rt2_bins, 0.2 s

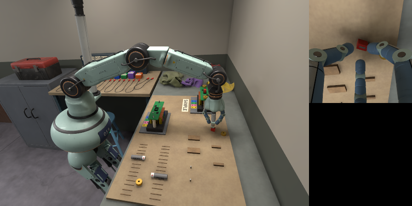R 668 18 913, 1 0 -100, 80 -60 1, 26, tips 0 -21 147, 18 10 147, -18 10 146. Base. Camera 570 -714 1455, -22 84 -50, 97 20 -9

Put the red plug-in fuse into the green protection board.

0 127 129 126 128 128 149 209 128 128 128 128 128 128 128 128 128 128 128 128
